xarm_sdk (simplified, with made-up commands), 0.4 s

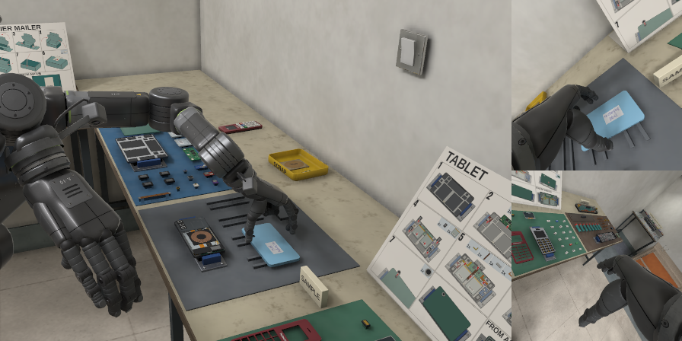R 431 -325 253, 0 0 -100, 88 -48 -1, 96, tips 15 -12 123, 21 106 124, 4 106 125, -13 107 122, -28 104 102. L 605 163 40, 1 1 -100, -86 -50 -2, 86, tips 15 4 124, 23 -98 125, 6 -97 125, -10 -40 66, -22 -39 60. Base. Camera 675 -837 647, -10 90 -42, 99 11 2
right.set_servo_cartesian([431.1, -325.3, 253.3, -179.7, 0.0, 61.2])
right.set_gripper_position(850)
right.move_thumb(14.9, -12.0, 123.1)
right.move_index(21.1, 105.6, 124.2)
right.move_middle(4.0, 106.3, 125.3)
right.move_ring(-12.5, 106.7, 121.6)
right.move_little(-28.1, 104.4, 102.2)
left.set_servo_cartesian([605.0, 163.1, 39.7, -179.1, -0.1, -59.8])
left.set_gripper_position(764)
left.move_thumb(15.0, 3.9, 124.3)
left.move_index(23.4, -97.7, 125.0)
left.move_middle(5.9, -97.1, 125.2)
left.move_ring(-9.9, -40.1, 66.0)
left.move_little(-21.6, -39.3, 59.7)
base.move(0.0, 0.0, 0.0)

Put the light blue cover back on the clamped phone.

right.set_servo_cartesian([431.4, -325.0, 253.1, -179.8, 0.0, 61.2])
left.set_servo_cartesian([604.9, 163.3, 17.8, -179.1, -0.1, -59.8])
left.set_gripper_position(763)
left.move_thumb(15.1, 3.4, 124.9)
left.move_index(23.4, -97.2, 125.8)
left.move_middle(5.9, -97.0, 125.1)
left.move_ring(-9.9, -40.1, 66.1)
left.move_little(-21.3, -39.2, 59.6)
base.move(0.0, 0.1, 0.0)
